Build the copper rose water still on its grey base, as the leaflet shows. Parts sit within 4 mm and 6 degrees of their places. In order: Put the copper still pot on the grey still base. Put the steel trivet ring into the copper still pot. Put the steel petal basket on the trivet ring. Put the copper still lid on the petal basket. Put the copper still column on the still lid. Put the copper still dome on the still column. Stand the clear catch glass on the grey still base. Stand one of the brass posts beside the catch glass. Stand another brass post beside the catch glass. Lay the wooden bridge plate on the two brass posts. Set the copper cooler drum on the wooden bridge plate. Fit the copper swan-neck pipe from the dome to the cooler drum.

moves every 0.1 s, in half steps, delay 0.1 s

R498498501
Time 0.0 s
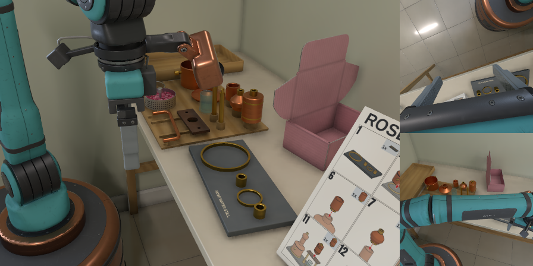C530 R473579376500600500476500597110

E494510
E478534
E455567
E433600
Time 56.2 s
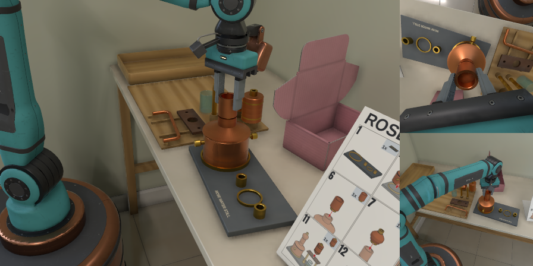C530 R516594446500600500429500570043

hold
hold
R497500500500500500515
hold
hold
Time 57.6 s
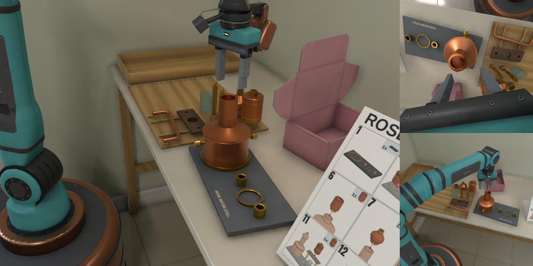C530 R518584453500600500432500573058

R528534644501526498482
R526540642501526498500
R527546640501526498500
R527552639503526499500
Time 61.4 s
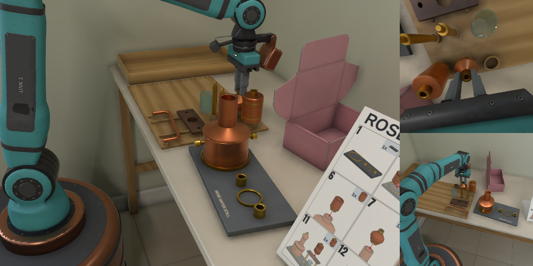C530 R530614509500600500463500593021

R498432499
R498450499
R498470499
R497486501
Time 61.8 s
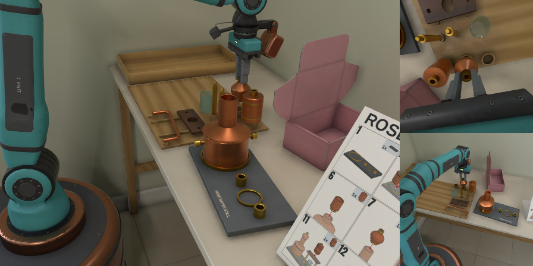C530 R530604509500600500463500593021

hold
hold
hold
R498468495
R496436490
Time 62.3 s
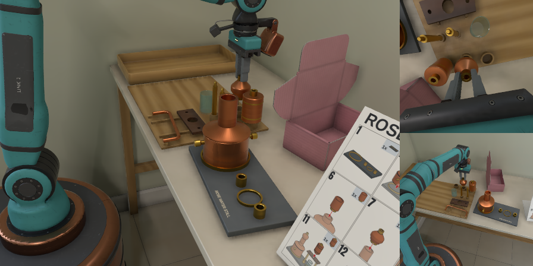C530 R530603509500600500463500593021

R492402471500502500500
R487384452
R482382426500504500500
R477390405500504500500
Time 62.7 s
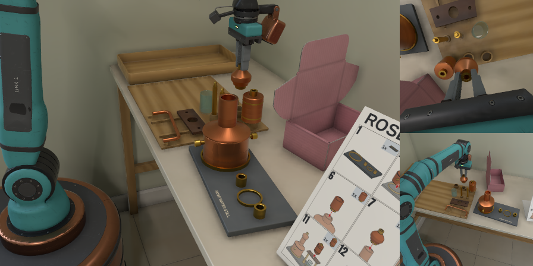C530 R529591506500600500464500593021

R473404387498506499500
R472420376498506499500
R470434367498506499500
R468442363500506500500
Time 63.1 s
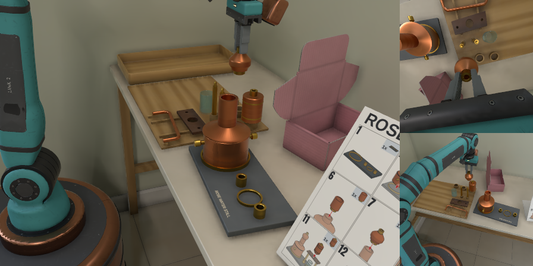C530 R526577493500600501466499594021

R466450359500506500500
R466460358497508501500
R465472356497508501500
R467486359
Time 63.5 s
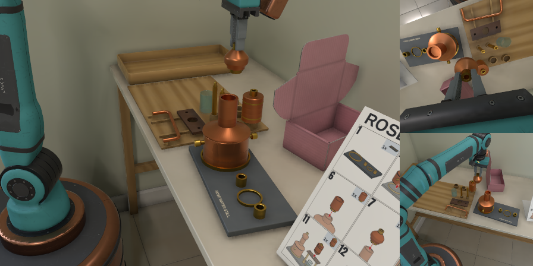C530 R521567468500600501470499595021

R472508385498504499500
R479528417498504499500
R487528452
hold
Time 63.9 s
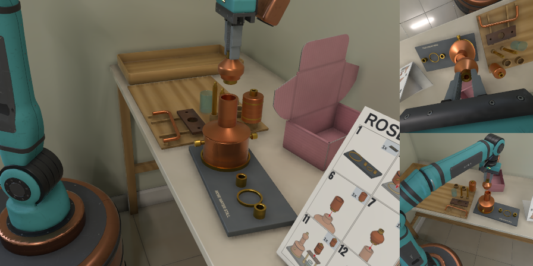C530 R517567449500600500473500596021

R496506493
hold
hold
hold
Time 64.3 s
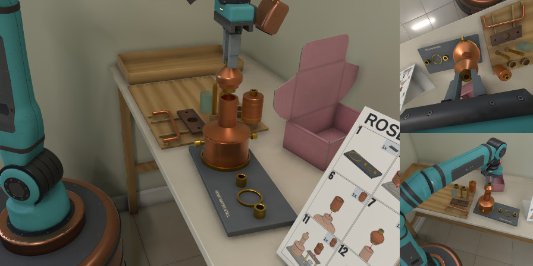C530 R516570446500600500473500596021

hold
hold
hold
R499498504
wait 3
R498496501
hold
hold
R498508501
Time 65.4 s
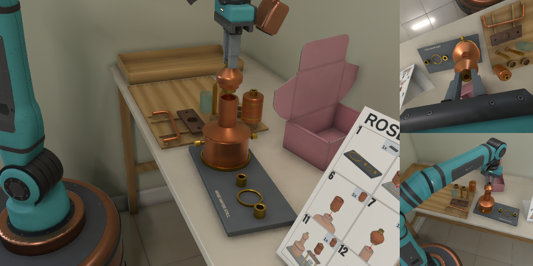C530 R516570446500600500473500596021

R498520499
R498526499
R498526501
R498524501
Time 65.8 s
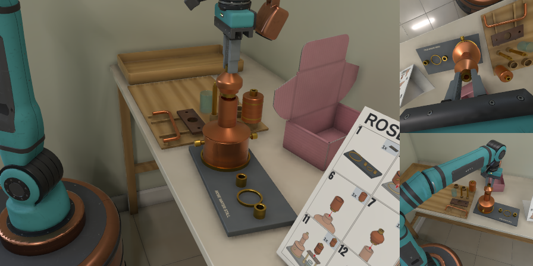C530 R516573446500600500473500596021

R498520501
R498514501
hold
hold
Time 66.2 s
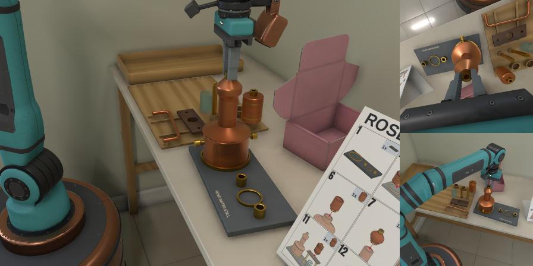C530 R516577446500600500473500596021

hold
R498500501500500500515
hold
hold
hold
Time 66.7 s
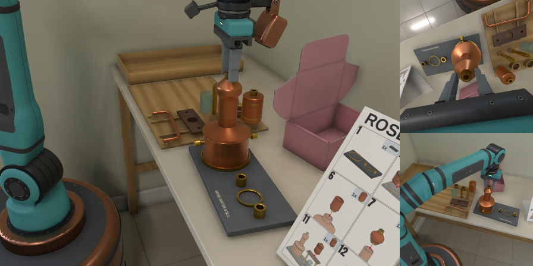C530 R516577446500600500473500596036

R497482503500498500500
R496454507500496500500
R492436527500488500500
R488438557500474500500
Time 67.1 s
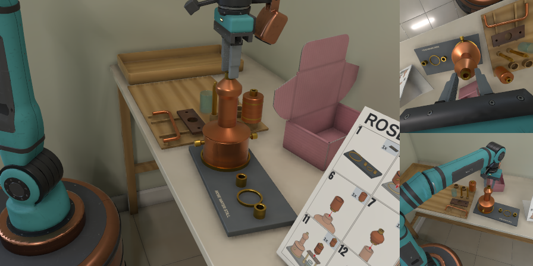C530 R516574447500600500472500596036

R485456583500460500500
R483478602500452500500
R481498607500448500500
R479512608500448500500
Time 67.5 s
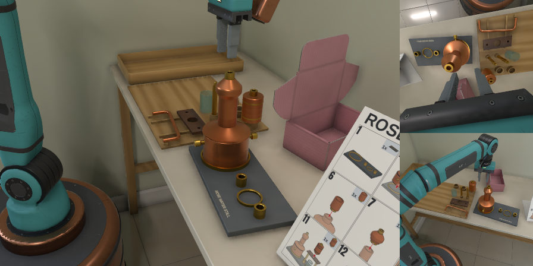C530 R515568457500600500456500590036

R479526608500448500500
R480538607500448500500
R480548606501448498526
R481558607503448500500
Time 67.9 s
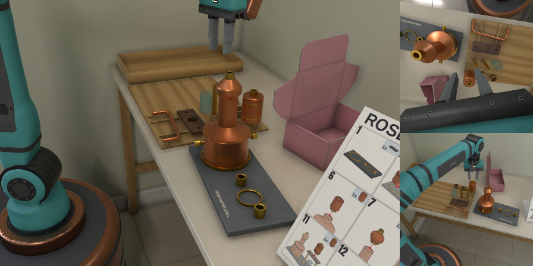C530 R512571474500600499433501574036

R479568608503448500500
R480578607501448502500
R480590607500448500500
R482598605500450500500
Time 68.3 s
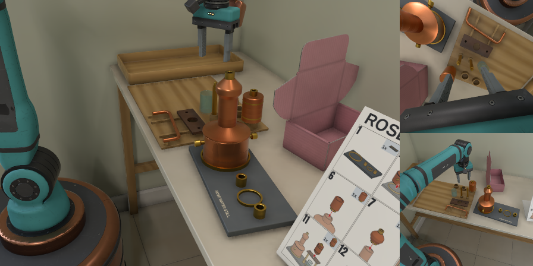C530 R509583493500600499413500549062

R483608599502452499500
R483616592502456499500
R486614575502462499500
R489602555502472499500
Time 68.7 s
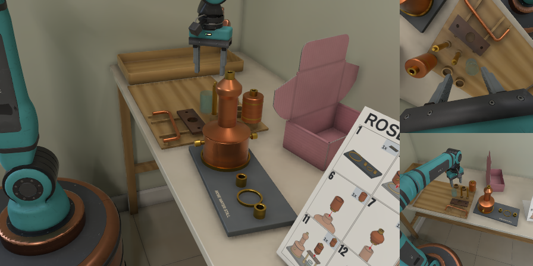C530 R507598507500600499404500527062

R492574535502482500500
R495542517
hold
hold
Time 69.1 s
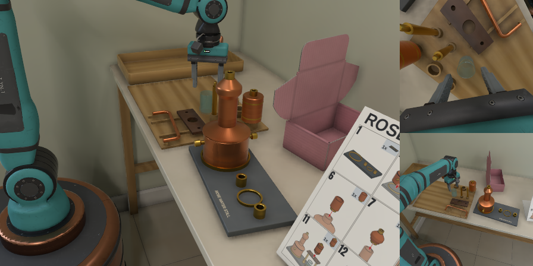C530 R505612514500600500401500515062

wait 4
R498498498
hold
hold
R500520498
R500540498
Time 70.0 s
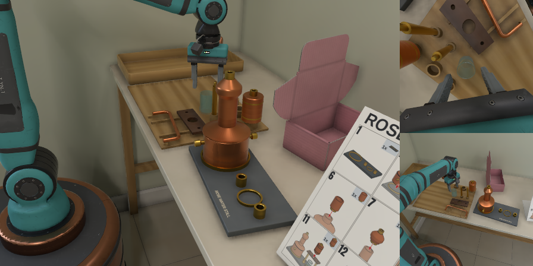C530 R505612514500600500401500515062

R500558498
R498558498
R498540498
hold
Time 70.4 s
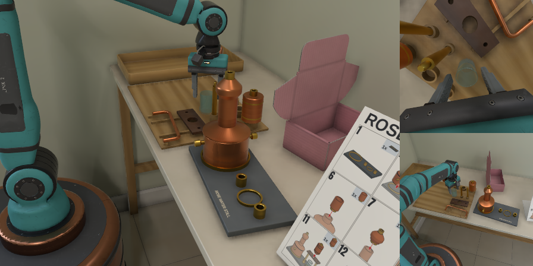C530 R506621514500600500401500515062

hold
R498500500500500500477
hold
hold
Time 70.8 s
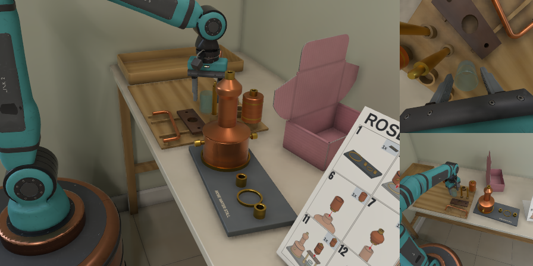C530 R505623514500600500401500515059

hold
R500494500
R500478500500500500496
R500462500
R498448498
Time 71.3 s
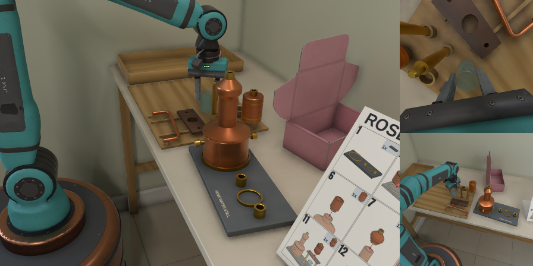C530 R506622514500600500401500515043

R498448498
R498462498
hold
R498490500
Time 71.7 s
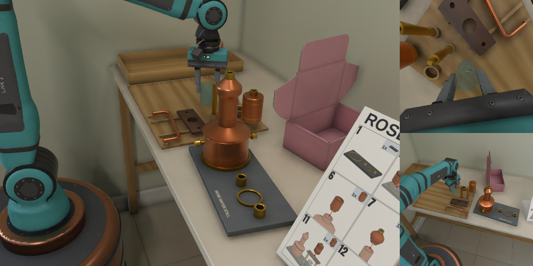C530 R506615514500600500401500515043

hold
hold
hold
R500468498
R501438496500502500500
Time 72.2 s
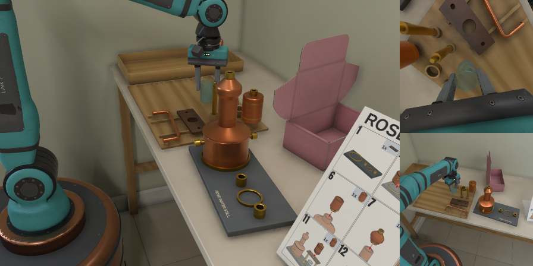C530 R505614514500600500401500515043

R505398491
R508374485500506500500
R516362473500508500500
R522360462500512500500
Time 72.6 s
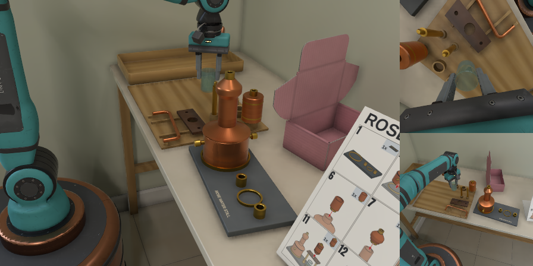C530 R506602513500600500401500516043

R532366448500518500500
R541374435500522500500
R549386422498526500500
R556398408498530500500
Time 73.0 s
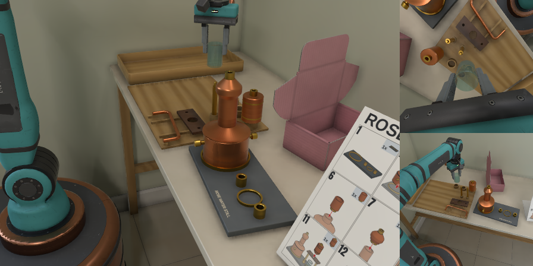C530 R510583507500600500403500522043

R560414396498534501500
R561428385500538500500
R560446377500540500500
R558458369499542498500
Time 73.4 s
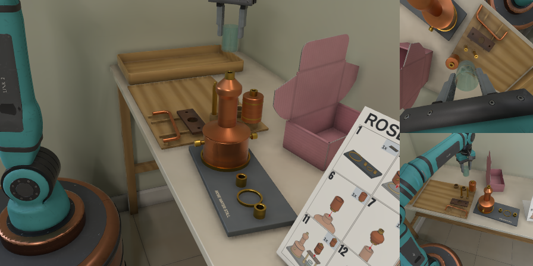C530 R520566491500600500409499540043

R552472364497544499500
R543484359497544499500
R534498357497544499500
R523510355499544498500
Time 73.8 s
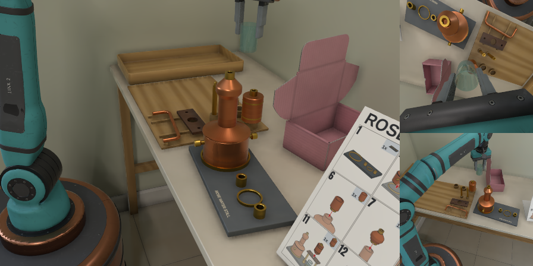C530 R529561470500600500420500561043

R512520355499544498500
R505532356499544499500
R496544359497542500500
R490556363497540500500
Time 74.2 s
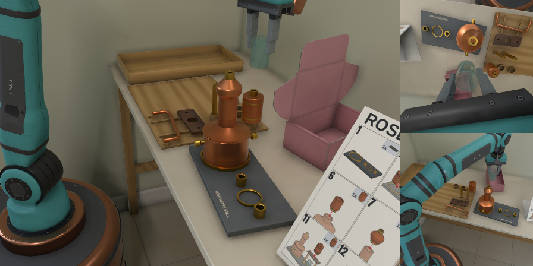C530 R532563450500600501435500576043

R484568371499538502500
R482580379500536500500
R479594391500532500500
R480606402498528499500
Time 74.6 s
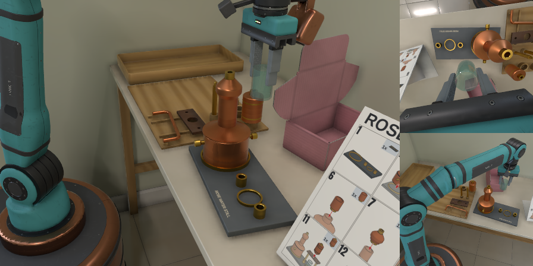C530 R531572429500600500453500588043

R480618417498524499500
R482626432498520499500
R487634448498514499500
R489634463498510499500
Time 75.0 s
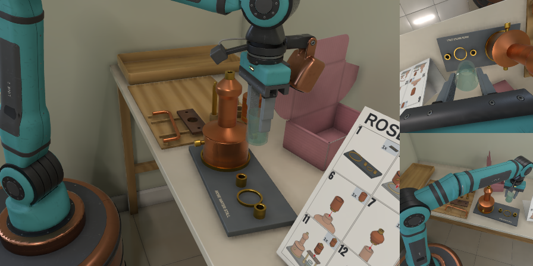C530 R529591412500600500468500595043

R492620479
R493596489500504500500
R495560496
R496530499
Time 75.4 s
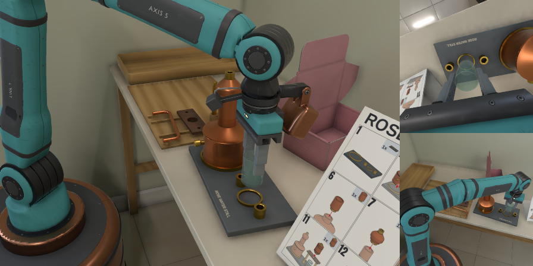C530 R527611407500600500473500596043

hold
hold
hold
hold
hold
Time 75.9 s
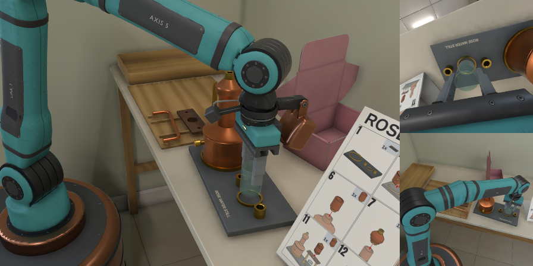C530 R527615407500600500473500596043

hold
R497496503
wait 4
R499510502
R499522502
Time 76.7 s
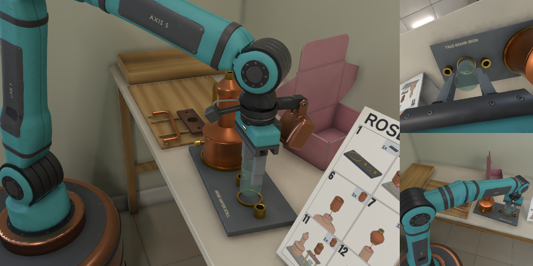C530 R527615407500600500473500596043

R499532502
R498530501
R498520501
hold
